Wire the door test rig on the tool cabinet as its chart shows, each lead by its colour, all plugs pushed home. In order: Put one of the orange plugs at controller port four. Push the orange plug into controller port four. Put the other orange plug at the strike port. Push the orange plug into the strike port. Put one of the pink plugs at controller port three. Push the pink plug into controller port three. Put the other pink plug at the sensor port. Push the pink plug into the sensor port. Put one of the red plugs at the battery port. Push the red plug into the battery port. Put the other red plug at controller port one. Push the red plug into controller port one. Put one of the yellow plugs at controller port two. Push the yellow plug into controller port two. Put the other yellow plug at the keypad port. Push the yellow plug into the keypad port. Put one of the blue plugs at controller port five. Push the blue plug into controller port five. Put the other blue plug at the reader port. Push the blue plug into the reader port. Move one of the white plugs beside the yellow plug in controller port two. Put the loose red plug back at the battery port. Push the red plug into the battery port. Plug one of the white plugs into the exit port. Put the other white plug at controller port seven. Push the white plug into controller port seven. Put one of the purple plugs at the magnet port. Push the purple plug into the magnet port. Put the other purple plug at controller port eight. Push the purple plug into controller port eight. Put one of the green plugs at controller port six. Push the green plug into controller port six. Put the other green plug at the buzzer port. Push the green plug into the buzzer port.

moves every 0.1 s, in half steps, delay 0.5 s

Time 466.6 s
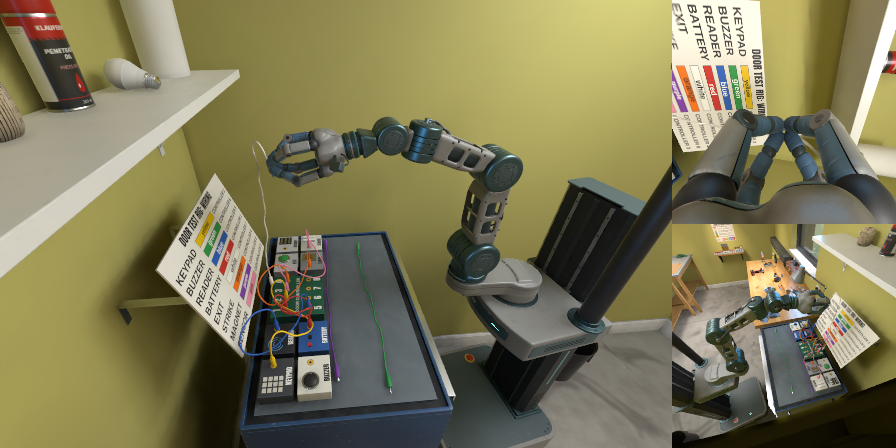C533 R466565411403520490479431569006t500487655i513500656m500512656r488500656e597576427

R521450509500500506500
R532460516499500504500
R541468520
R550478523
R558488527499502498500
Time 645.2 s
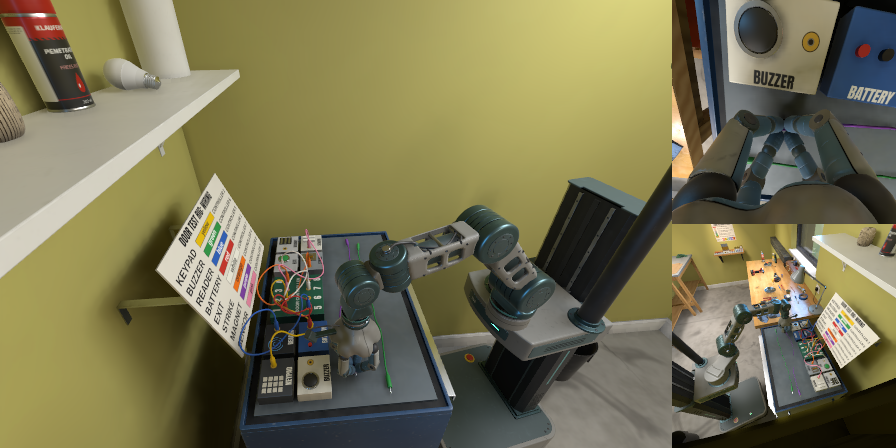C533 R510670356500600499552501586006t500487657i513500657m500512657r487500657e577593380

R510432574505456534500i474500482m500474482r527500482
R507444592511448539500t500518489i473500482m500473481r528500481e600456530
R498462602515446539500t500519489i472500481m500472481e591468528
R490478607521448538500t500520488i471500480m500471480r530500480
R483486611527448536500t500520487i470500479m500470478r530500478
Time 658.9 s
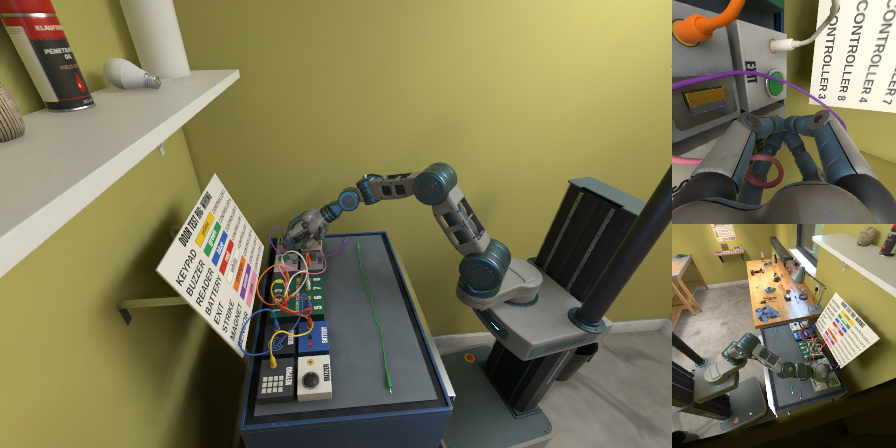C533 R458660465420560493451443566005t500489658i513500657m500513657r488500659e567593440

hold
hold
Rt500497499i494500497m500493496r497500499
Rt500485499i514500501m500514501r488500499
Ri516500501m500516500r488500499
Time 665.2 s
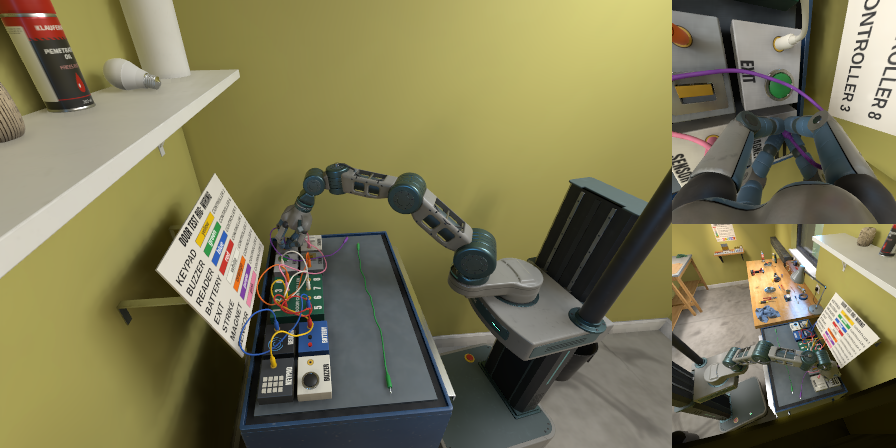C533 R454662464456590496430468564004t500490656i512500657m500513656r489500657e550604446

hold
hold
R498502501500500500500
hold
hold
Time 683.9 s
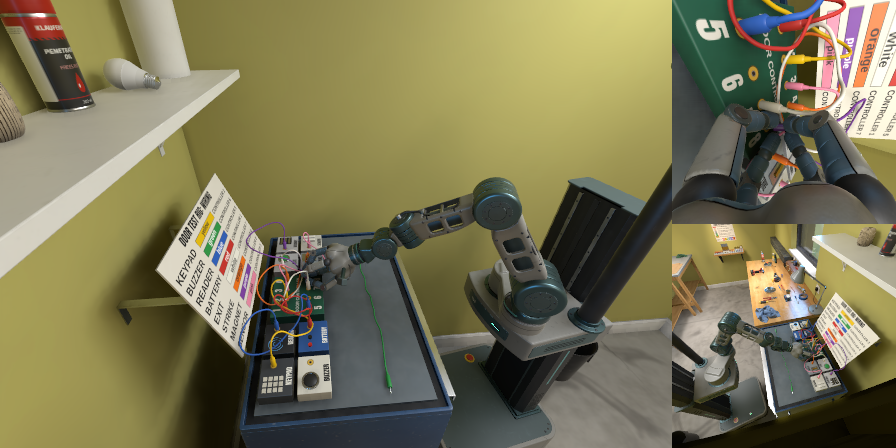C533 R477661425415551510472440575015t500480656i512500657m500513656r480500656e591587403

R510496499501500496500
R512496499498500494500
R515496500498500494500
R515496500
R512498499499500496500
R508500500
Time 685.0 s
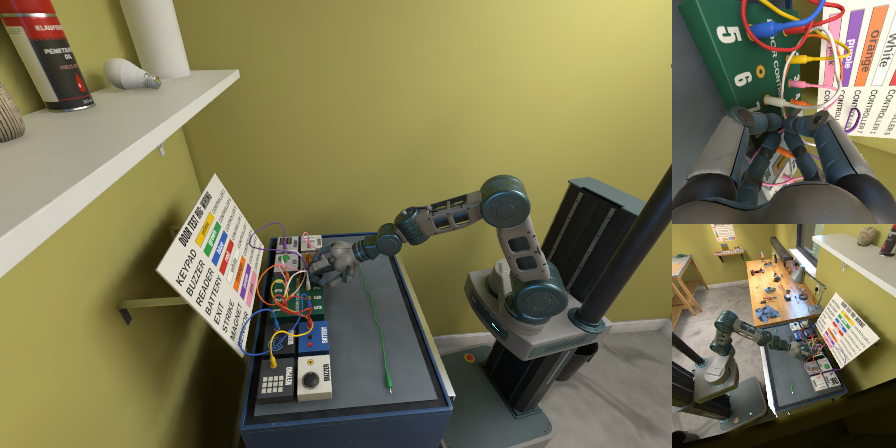C533 R481659424417555509470441575012t500482656i512500657m500513656r481500657e594585402

Rt500508501r507500500
Rm500478486
Rr507500500
Rr505500500
Ri477500486
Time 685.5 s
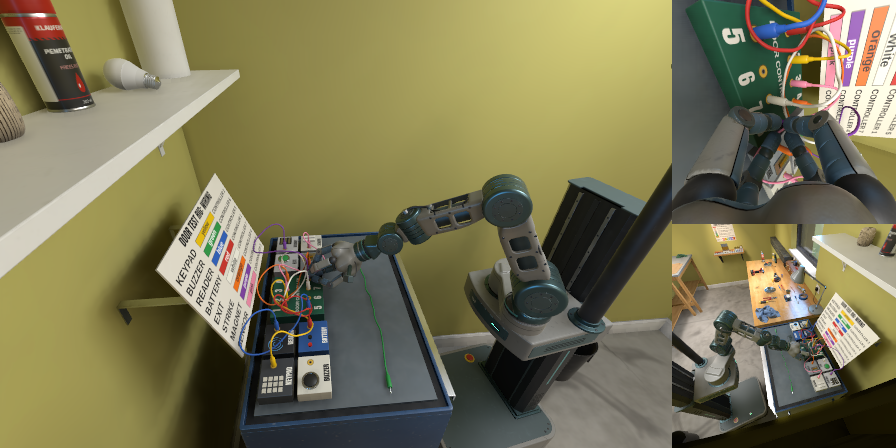C533 R482659424417556509469442575012t500482656i512500657m500513656r481500657e595585402

hold
hold
hold
hold
R498502501
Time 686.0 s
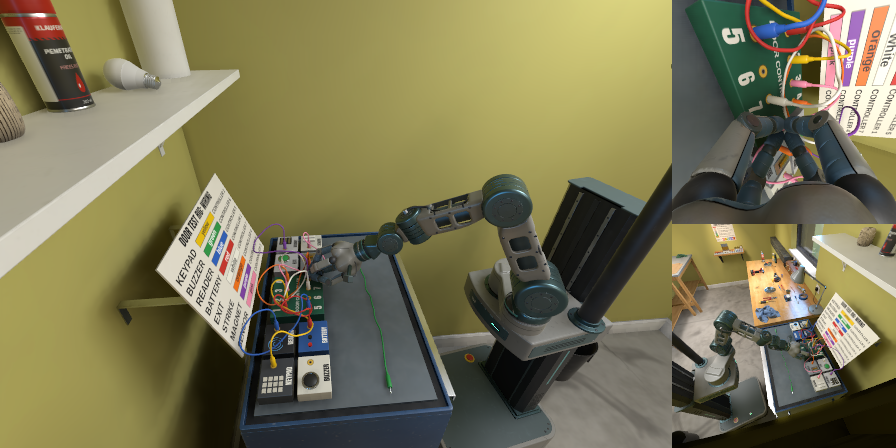C533 R482659424417556509469442575006t500488658i512500657m500513656r488500658e595585402

hold
R500504500
R500506500
hold
R500506500
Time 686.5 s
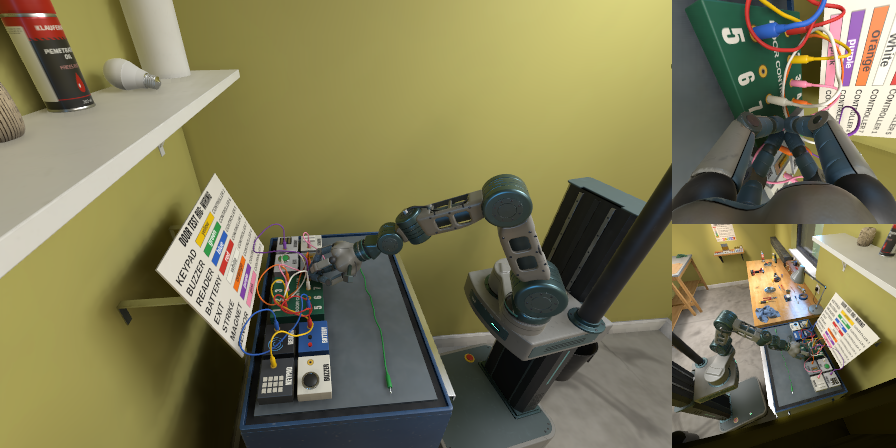C533 R482659424417556509469442575006t500488658i512500657m500513656r488500658e595585402

R500508500
hold
R500510500
hold
R502510499
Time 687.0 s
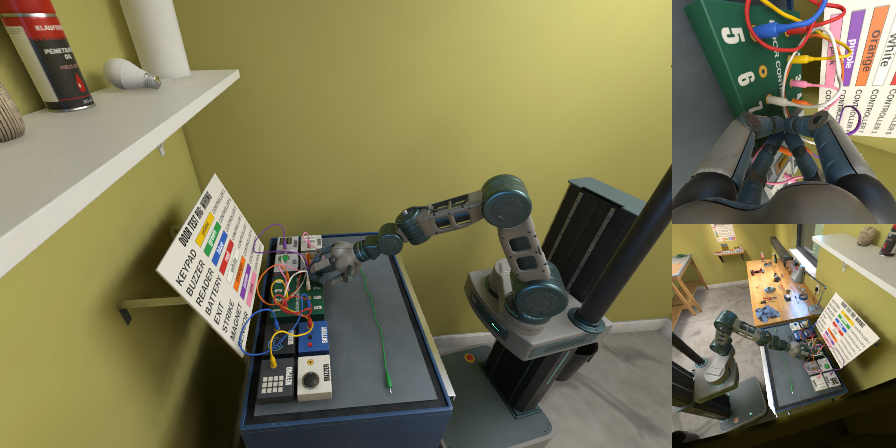C533 R482660424417555509470441575006t500488658i512500657m500513656r488500658e595585402

R500510500
hold
R500508500
hold
R500500500
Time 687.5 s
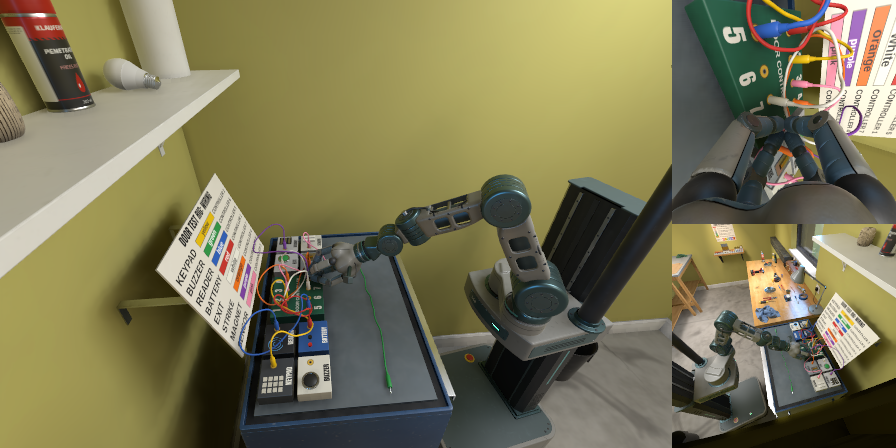C533 R482660424417555510470441575006t500488658i512500657m500513656r488500658e594585402

hold
hold
hold
hold
hold
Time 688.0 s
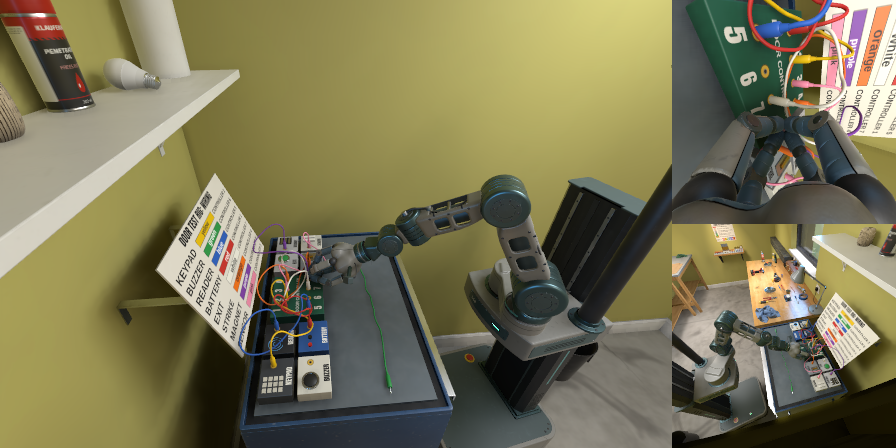C533 R482660424417555510470441575006t500488658i512500657m500513656r488500658e594585402

Rt500501500i488500494m500488494r501500500
Rt500501500i501500500m500499500r500500499
Rt500498500i502500500m500502500r498500500
Rt500496500i505500500m500505500r496500500
Rt500489499i511500500m500512500r489500499
Rt500488499m500511501r488500499
Rt500491499i508500500m500506501r491500499
Rt500496500m500502501
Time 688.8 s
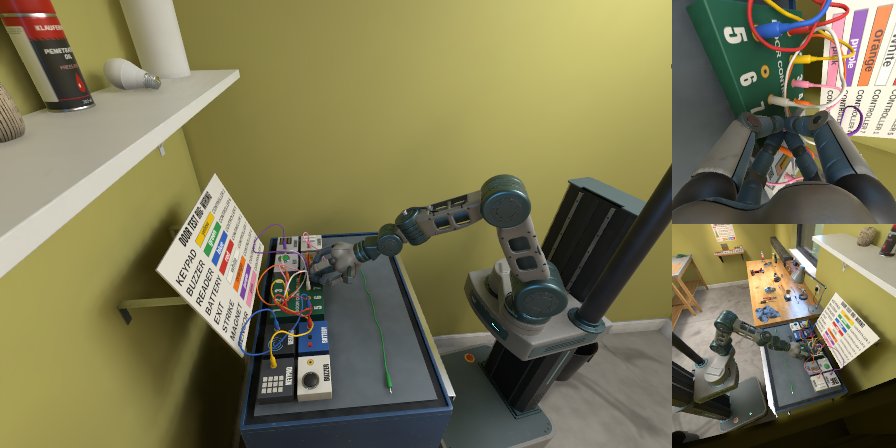C533 R482660424417556509469442575006t500488659i513500657m500513656r487500658e594585402

Rr499500500
hold
hold
hold
R502498499
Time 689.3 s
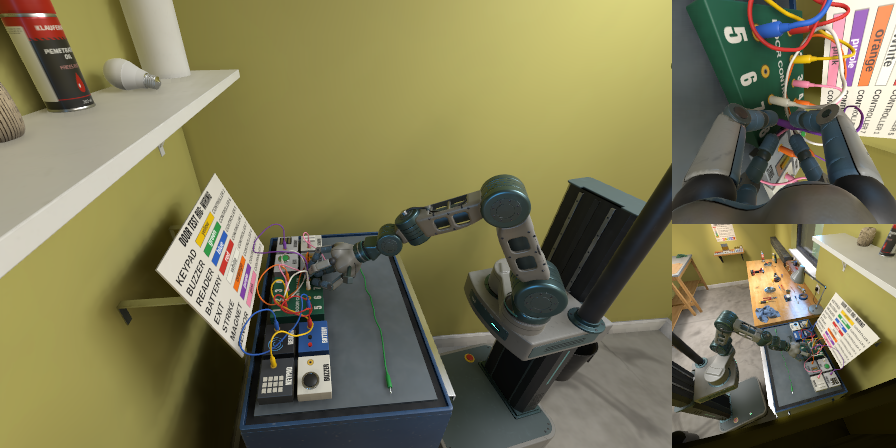C533 R482661424417556509469442575030t500475657i524500657m500524657r475500657e594585402

R502496499501500498500
R500494500500500494500
R498494501499500488500
R492494502498500478500
R488492501497500466500
R482496503494500458500
R478500504493500452500
R478502504493500454500
R482506503496500462500
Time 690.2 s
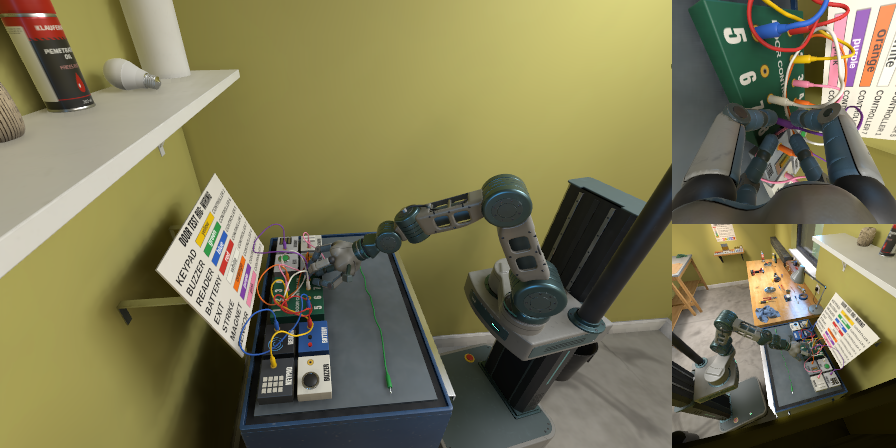C533 R482660424420559509467443575030t500475658i525500657m500524658r475500657e594585402

R490506501497500474500
Rm500501500
hold
hold
hold
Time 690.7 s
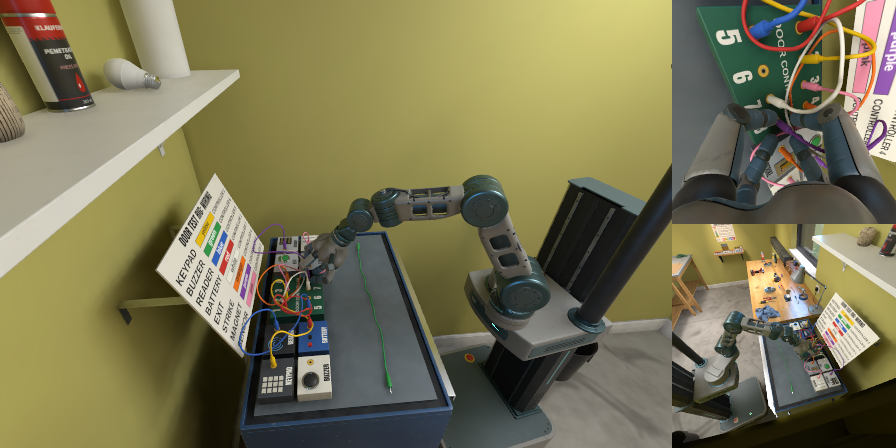C533 R479660425447585507449462577030t500475658i525500657m500524658r475500657e582587405

Rt500505500i496500500m500495500r505500500
hold
Rt500506500i496500500m500495500r505500500
Rt500506500i496500500m500495500r505500500
Rt500505500i496500500m500495500r505500500
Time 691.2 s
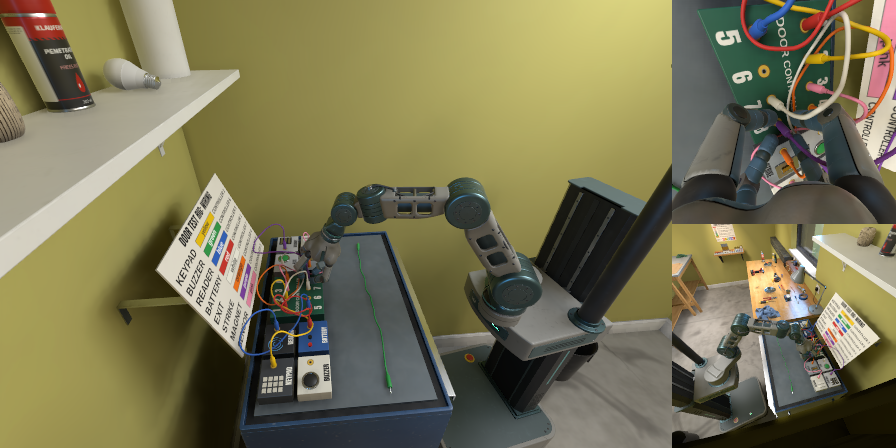C533 R478660425457590506445469577031t500475658i525500657m500525657r475500657e575589407

Rt500506500i496500500m500495500r505500500
Rt500506500i496500500m500495500r505500500
Rt500506500i496500500m500495500r505500500
Rt500501499i496500500m500499500r505500500
Ri495500500r501500500
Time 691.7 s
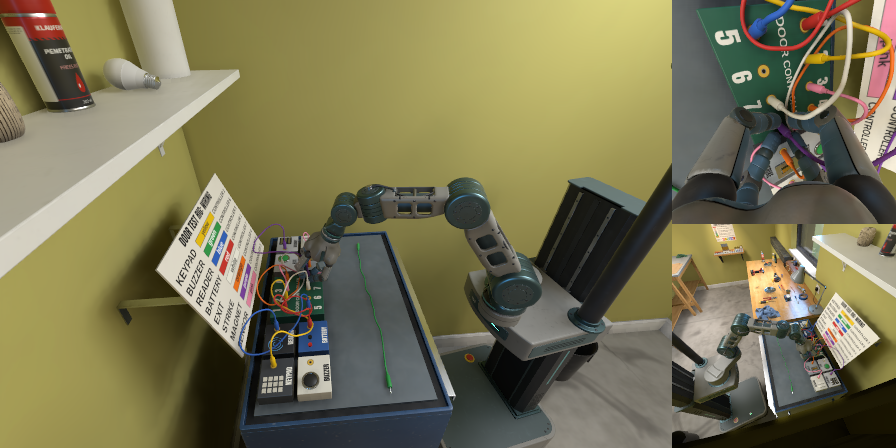C533 R478660425457590506445469577017t500483658i520500657m500519658r481500658e575589407

Rt500509496i492500496m500489495r510500495
Rt500520489i476500484m500472483r526500483
Rt500529481i463500470m500459469r539500469
Rt500530479i461500467m500457465r541500465
hold
hold
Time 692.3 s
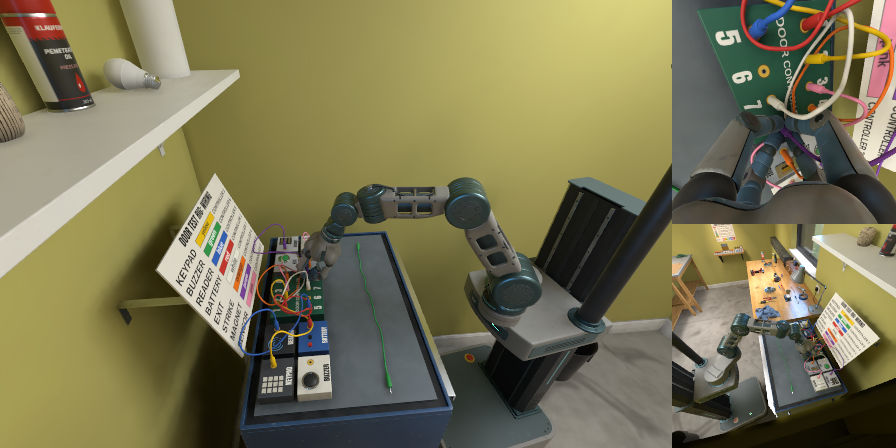C533 R478660425457590506445469577010t500487658i515500658m500516659r487500659e575589407

hold
hold
hold
hold
hold
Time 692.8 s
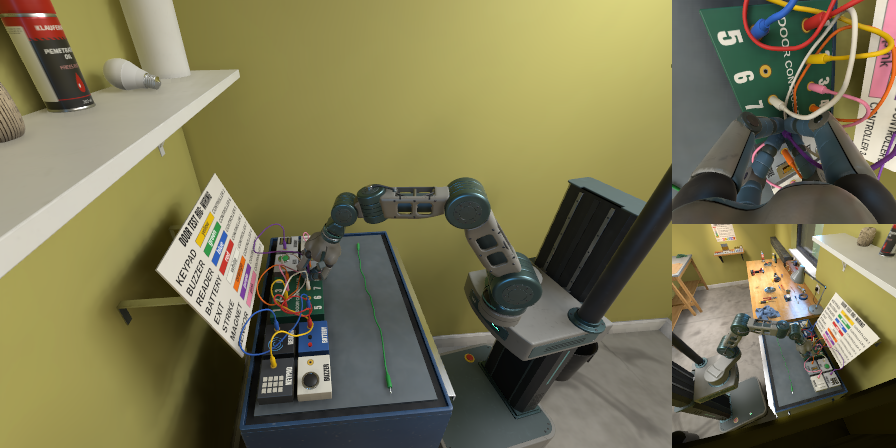C533 R478661425458590505445469577004t500490657i512500656m500513658r489500657e575589407

R496502501
R496504501
R496508501
R494510502
R494514502
R494518502
R494522502
R492524500
R492528500
R492526502
R492530502
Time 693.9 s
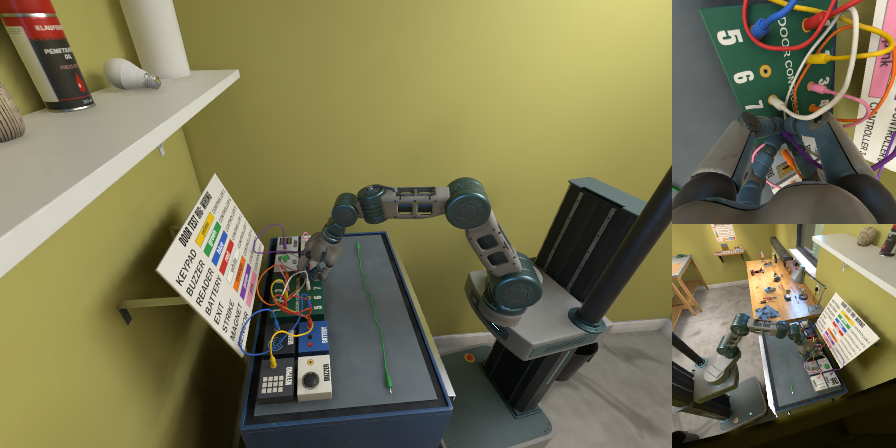C533 R478661425457590506445469577004t500490657i512500656m500513658r489500657e575589407

R492534502
R494504502
hold
hold
hold
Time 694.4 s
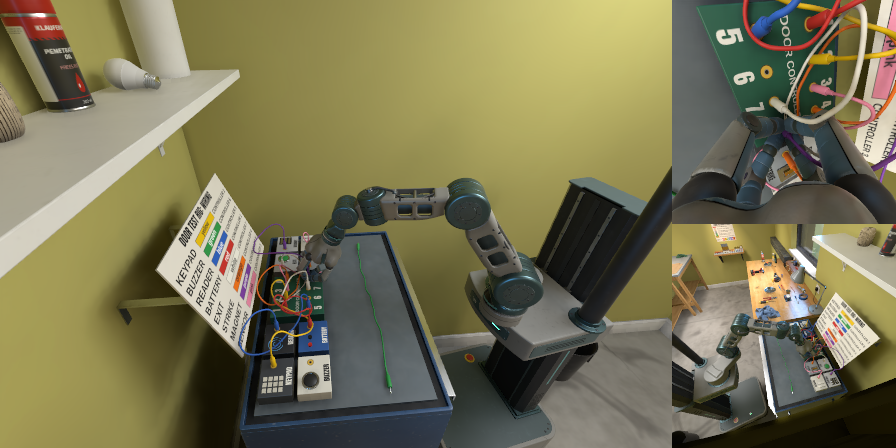C533 R478662425457590506445469577004t500490657i512500656m500513658r489500657e575590407

hold
hold
R498502501500500500500
hold
hold
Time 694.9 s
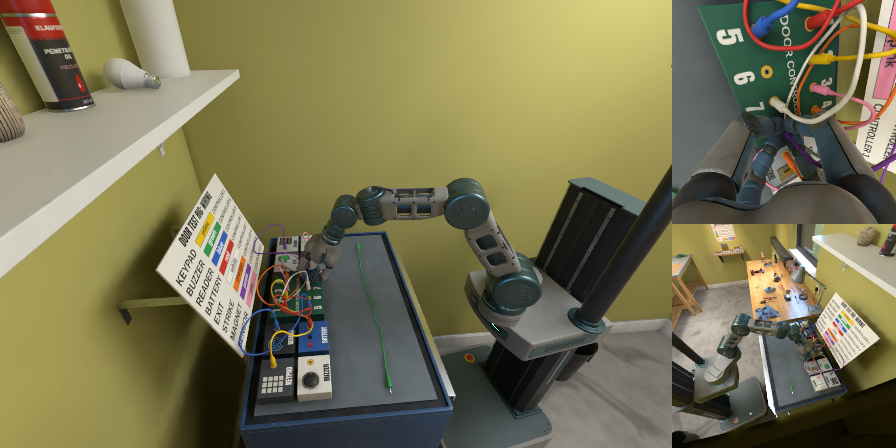C533 R478662425458590506445469577004t500490657i512500656m500513658r489500657e575590407

hold
R500500500500500500500
hold
hold
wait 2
Rt500526482i465500471m500461468r536500470
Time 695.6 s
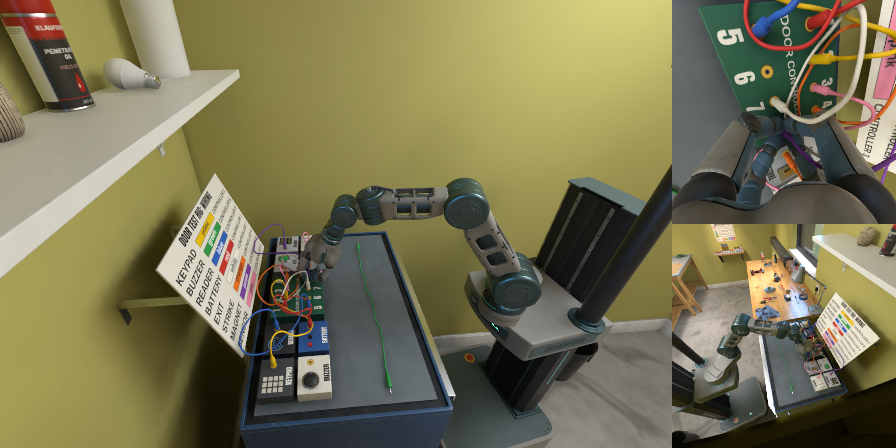C533 R478662425458591505445470577004t500490657i512500656m500513658r489500657e575590407

Rt500510491i482500486m500479484r519500485
Rt500489499i506500498m500505497r493500498
Rt500482501i517500501m500516500r482500501
R500498500t500479502i519500502m500519501r480500502
Rt500487502i515500503m500518502
Ri506500501m500514501r493500501
Rt500496502i501500501r496500501
Rt500499501i496500499m500498500r502500500
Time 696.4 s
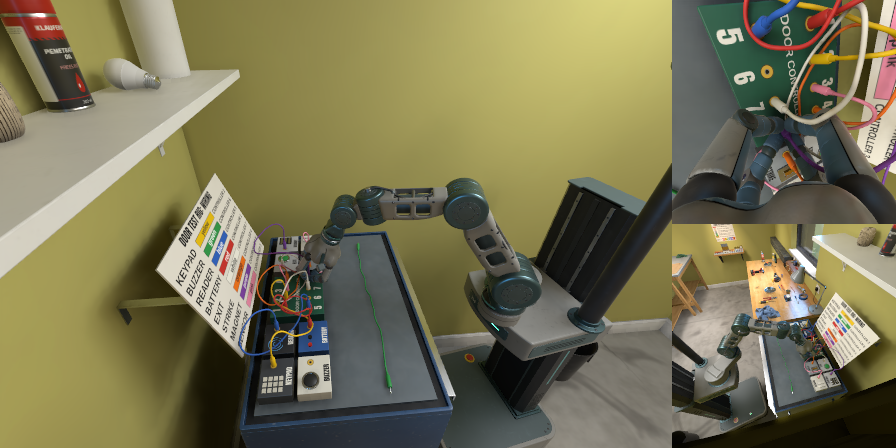C533 R478663425458591505444470577010t500486655i515500655m500515655r486500655e575590407

Rt500505498i488500495m500486496r510500496
Rt500510495i481500491m500478492r519500492
Rt500498501i503500501m500501501r497500501
Rm500509504
Rm500514506
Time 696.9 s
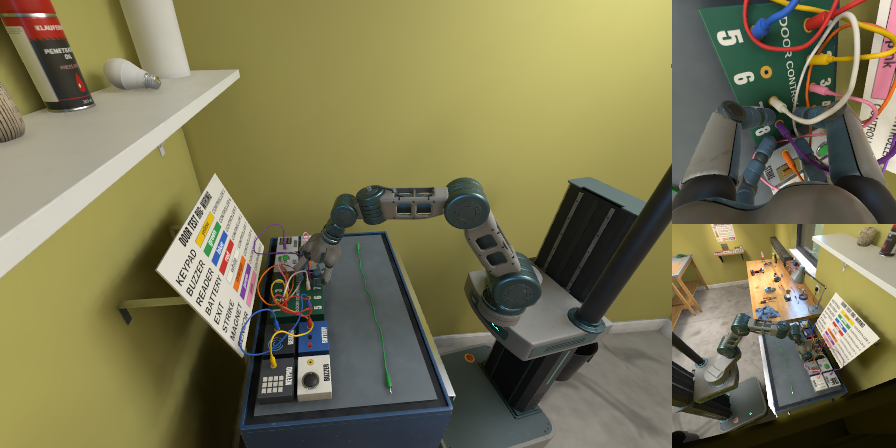C533 R478662425458590505444469577043t500471657i531500657m500534657r471500657e575589407

Rm500511504
Rt500496502m500508503
Rt500495502r497500501
R498504501r496500501
R501500502499500502500t500494502m500503501r496500502
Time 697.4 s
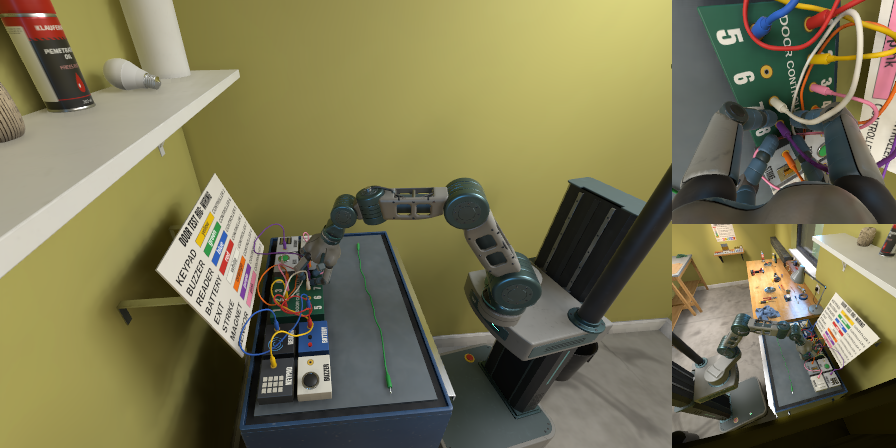C533 R478662425458590506445469577033t500474656i526500656m500526656r474500656e575589407

R504492501m500502501
R510480499m500501500
R514472498r499500500
R518466499t500502499m500500499r501500499
R522464498t500503499m500498499
R528462496501500502500m500497499
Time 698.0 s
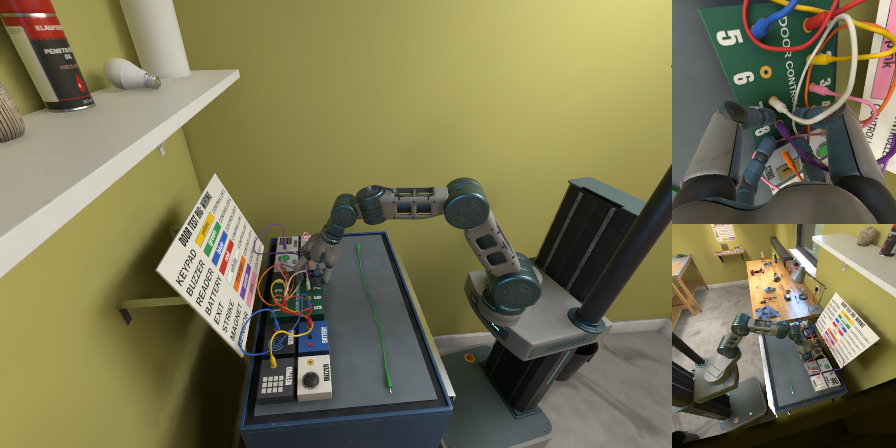C533 R478661425457590505445469577042t500472657i530500657m500532659r471500657e575589407

R538458494501500504500
R542460494500500506500
R536466496
R522480498501500502500
R508492498
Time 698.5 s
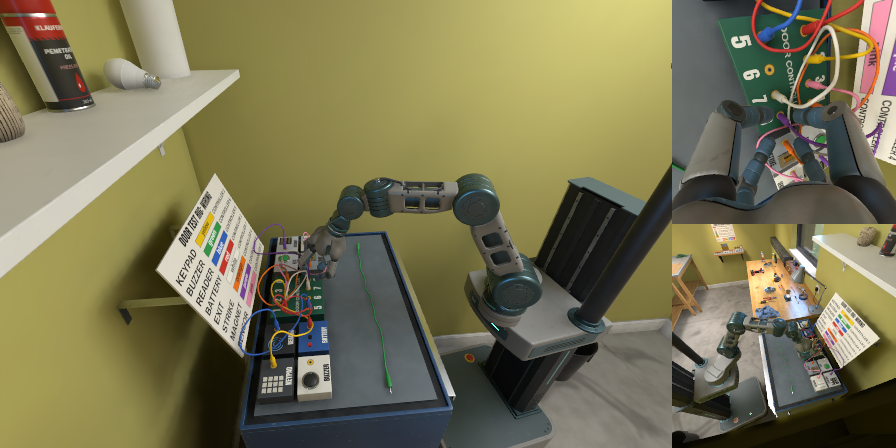C533 R482654424457590505445469578045t500469658i530500657m500533658r470500657e580586406

R502498499
hold
hold
hold
R513498509505490496500t500505500i490500500m500489500r510500500
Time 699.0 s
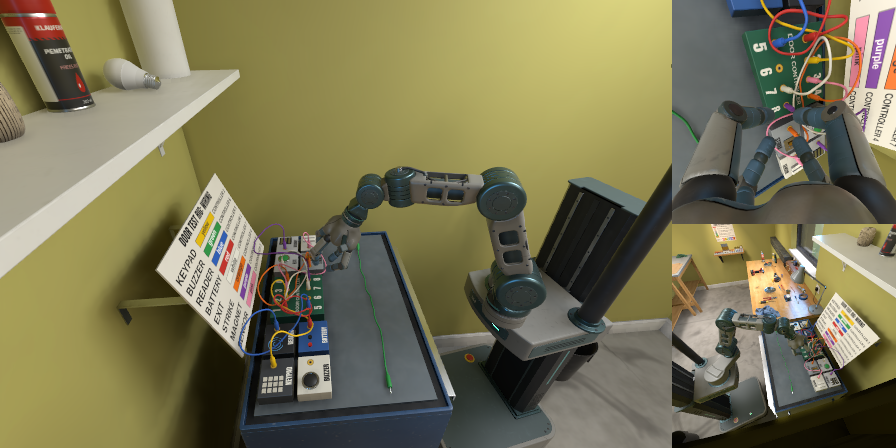C533 R491645423453588505446467577041t500470658i530500657m500530658r470500657e591581403

R528496519511476495500
R543494534518458489500t500505500i495500500m500494500r505500500
R548496547522442481500t500505500i496500500m500496499r504500500
R540502560525430476500t500505500
R529508573525424476500t500503498i495500498m500493497r505500498
R524514585525422478500t500509495i485500493m500484493r515500493
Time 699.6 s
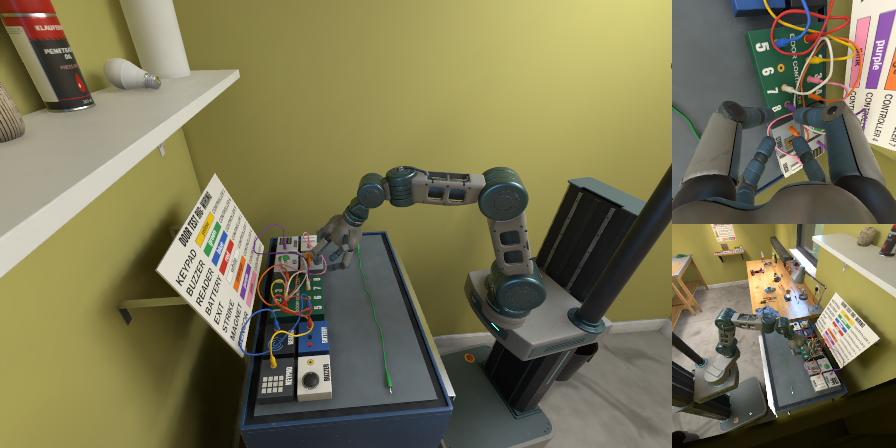C533 R492645424454588505444466575039t500471658i528500657m500529658r471500657e592581403

R524518593526420482500t500503499i495500498m500496498r505500498
R526520599527418484500t500507498i490500496m500492496r510500496
R525522603525420485500t500509496i487500493m500488493r513500493e472520547
R524530601519424478500t500497502i507500503m500507503r493500503
R522538592511432472500r491500504
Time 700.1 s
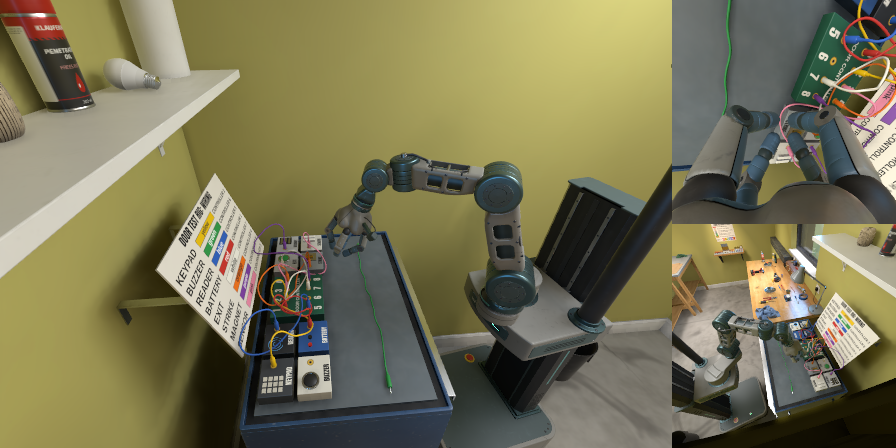C533 R502645437465594502410466528021t500479657i520500657m500519657r480500657e591580410

R512544573504450470500i509500504m500508504
R506546550498468471500
R503534524498482480500t500499501
R500520508
R500508500
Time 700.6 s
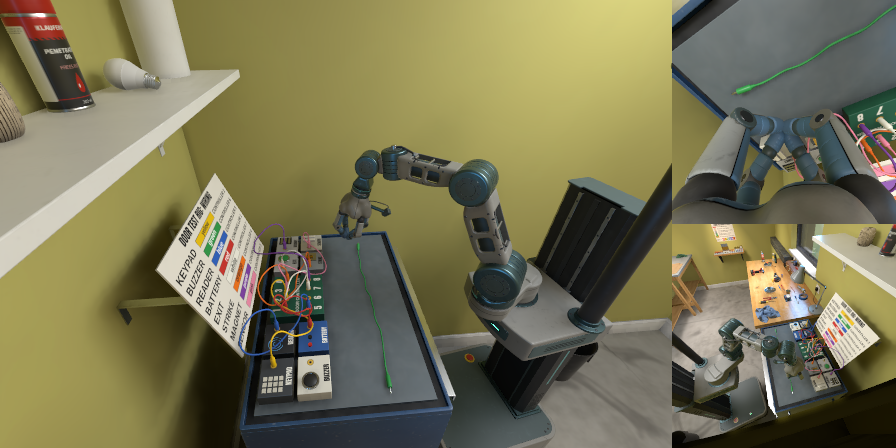C533 R509651463480598503413483454006t500487654i511500653m500511653r489500653e583584423

R501502498500500500500
hold
hold
hold
R510508499502502499500t500497499i503500500m500503500r497500500
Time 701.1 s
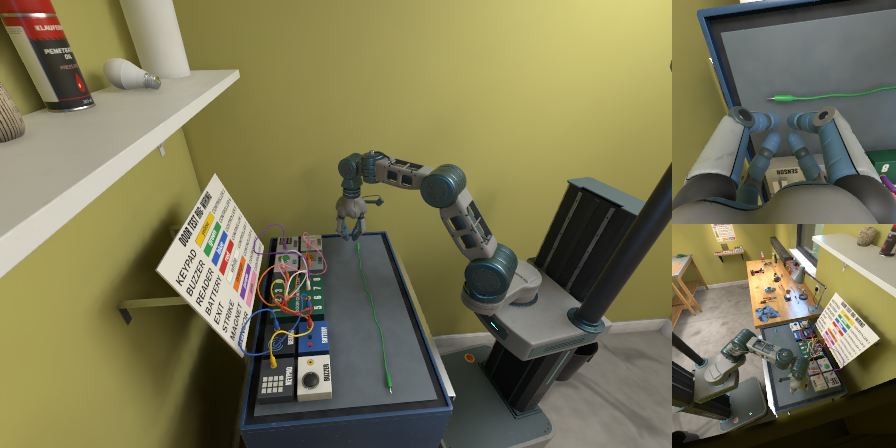C533 R511660475499600499428499431019t500481658i519500657m500519657r481500657e571592434

R521518500
R531528500501504498500t500498500
R534534501
R525532501500504500500
R513526501500502500500
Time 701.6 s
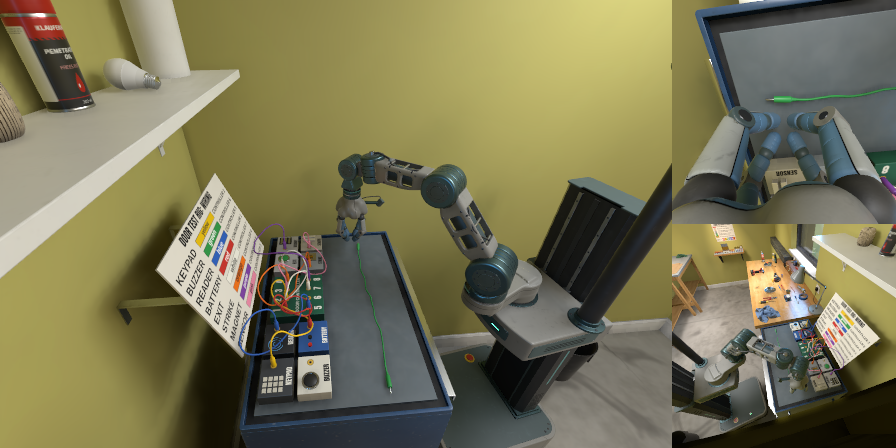C533 R511661475499600499428499431020t500481658i519500657m500519657r481500657e571592433

R504518499
R502514499
hold
hold
hold
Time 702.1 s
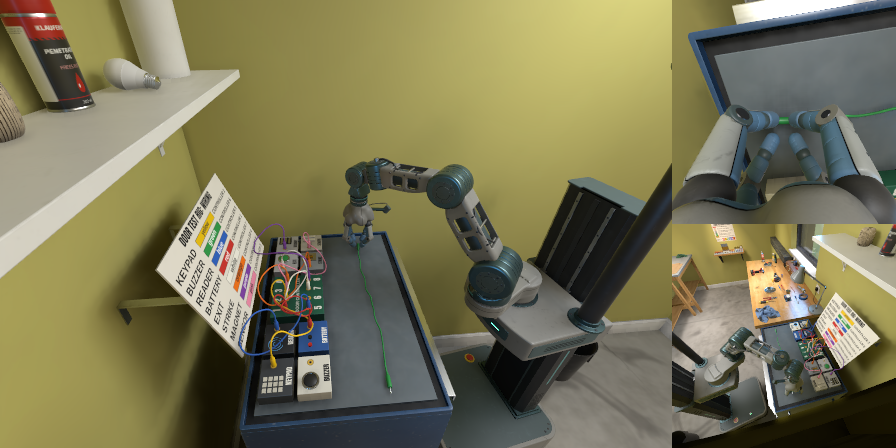C533 R518668475500600500426500433025t500478658i522500657m500522657r478500657e574591431

R498500501t500505500i495500500m500495500r504500500
R496502501
Rt500505500m500495500r504500500
Rt500505500i495500500m500495500r504500500
Rt500503500i498500500m500495500r504500500
Rt500501500m500499500r501500500
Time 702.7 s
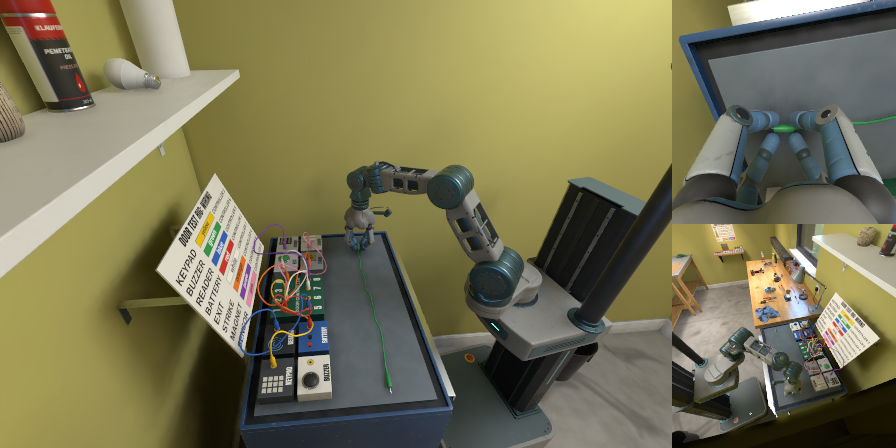C533 R519671475500600500426500433025t500478658i522500657m500522657r478500657e574591431

R500500500t500505497i492500496m500492495r507500496
Rt500507497i491500496m500490495r508500496
Rm500491496
hold
R500500500t500504498i493500497m500493497r507500497
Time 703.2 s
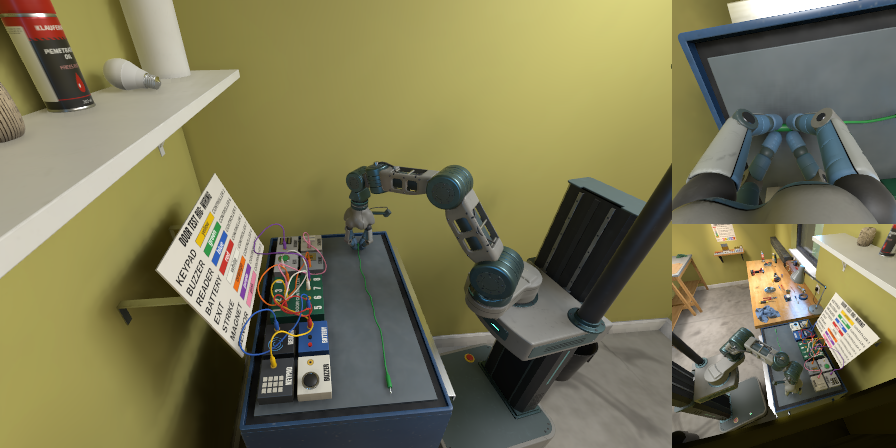C533 R518671475500600500426500433013t500484658i517500658m500516658r483500658e574591431

Rt500505497i492500496m500491496r508500496
R500496500t500506497i490500495m500490495r509500496
R500494500t500507496i489500494m500489494r510500495
Rt500508496m500488493r511500494
Ri487500493m500487493r512500494
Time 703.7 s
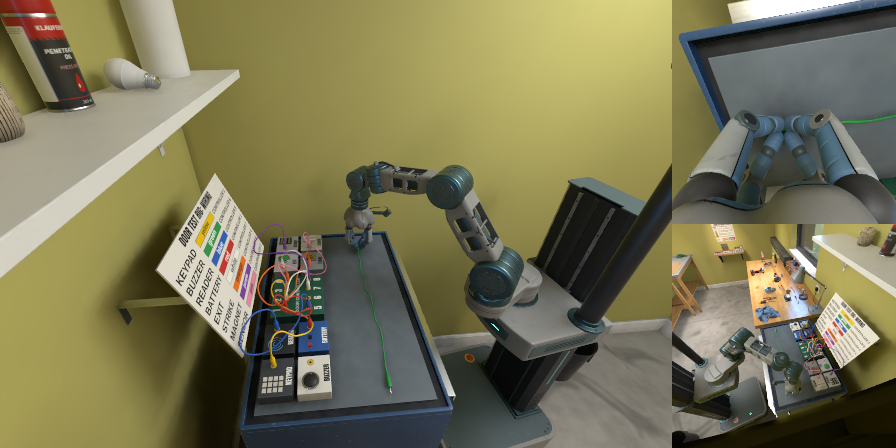C533 R518671475500600500426500433006t500488657i513500656m500513656r486500656e574591431

Rt500509495i486500492m500486492r514500493
Rt500510495i485500491m500484491r515500492
Rt500511494i484500490m500483490r516500491
R500496500i482500490m500482490r517500490
R500490500t500512493i481500489m500481489r518500489
R499476498t500513492i480500488m500480487r519500488
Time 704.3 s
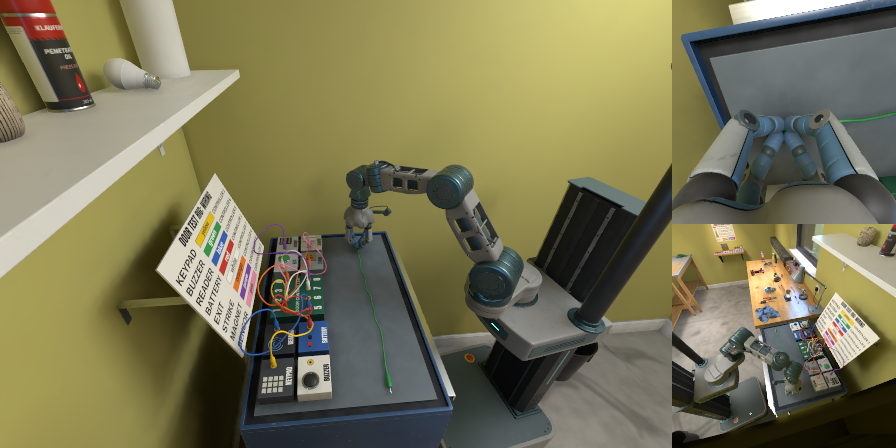C533 R518670475500600500426500433006t500488657i513500656m500513656r486500656e574591431

R500456492501502502500t500514492i479500487m500479487r520500488
R499438475500510508500m500478486r521500487
R497430453498518515500t500515491i477500485m500477485r522500486
R496432433496524522500t500516491i476500485m500476484r523500485
R493438415493532527500t500517490i475500484m500475483r524500484
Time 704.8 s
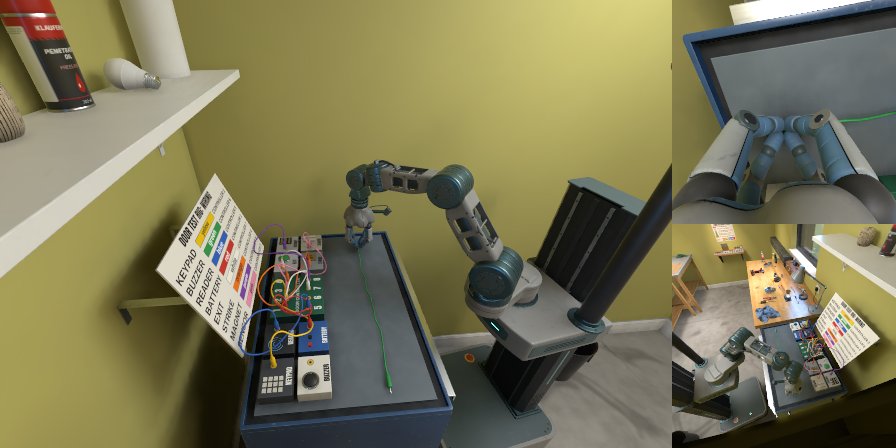C533 R518669475500600500426500433006t500488656i513500656m500513657r487500656e574591431

R489446403488538530500i474500482m500474482r525500483
R486452398482544532500t500518489i473500482m500473481r526500482
R480460398476550532500t500519488i472500481m500472480r527500481
R473468397469556531500i471500480m500471480r528500481
R471472396462556529500t500520487i470500479m500470478r529500479
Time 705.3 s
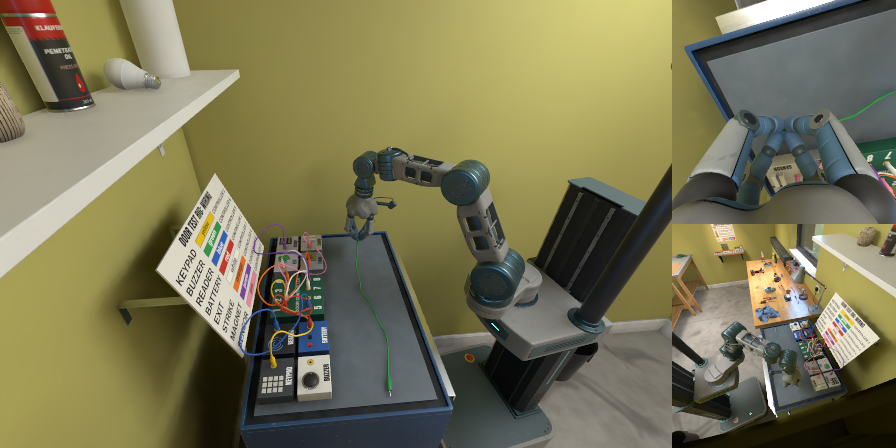C533 R518654466490600500419492442006t500488656i513500656m500513657r487500656e583584425

R471472396460556528500t500521487i469500478m500469478r530500479
R469472397456554529500t500521486i468500477m500468476r531500477
R468472395454552528500
R463474398456546527500t500523485i467500475m500466474r533500475
R456476402461538530500t500523484i466500473m500465473r534500474
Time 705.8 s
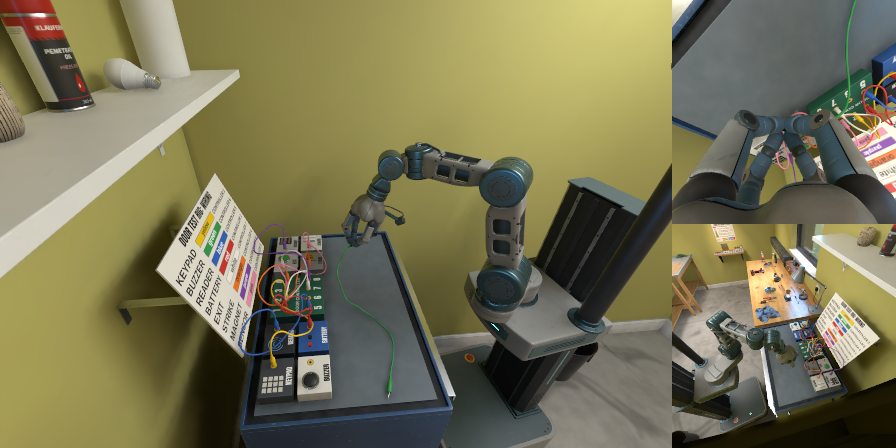C533 R513642440462592495409462484006t500488656i513500656m500513657r487500656e599578410

R447480409469528531500
R437486418481518535500t500525483i464500472m500464471r535500472
R433496440489512534500i463500470m500463470r536500471
R439510474494512531500t500526482m500462469r537500470
R451530512496512524500t500526481i462500468m500461468r538500469
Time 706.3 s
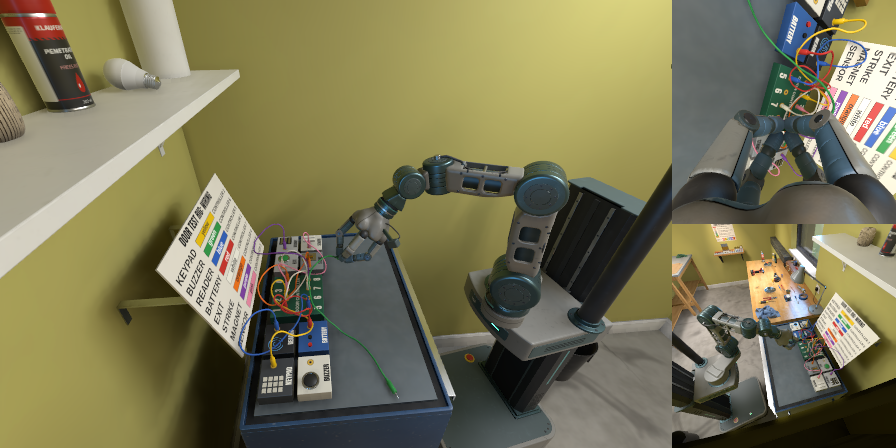C533 R504634412437576486427447543006t500488656i513500656m500513657r487500656e611576399

R465548545499510517500
R477562560501508510500
R488566553500506506500e460514520
R493562533e463518517
R499556517
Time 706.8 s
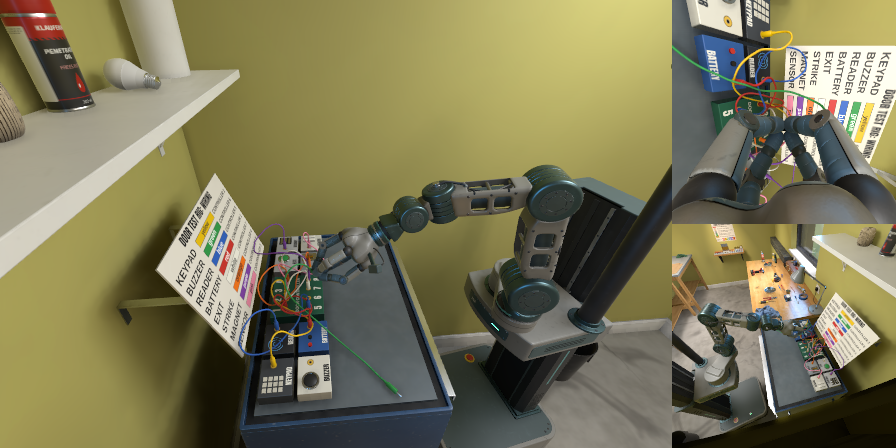C533 R488631394416553487452440564006t500488656i513500656m500513657r487500656e611577395

R498542509
R499528504
R502516499
hold
hold
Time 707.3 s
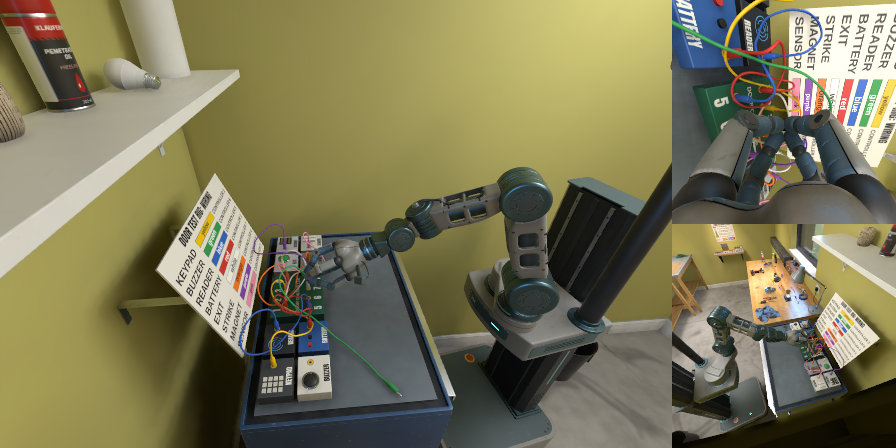C533 R482646405411546492461437567006t500488656i513500656m500513657r487500656e600580399

hold
hold
hold
R494506500
R487512499
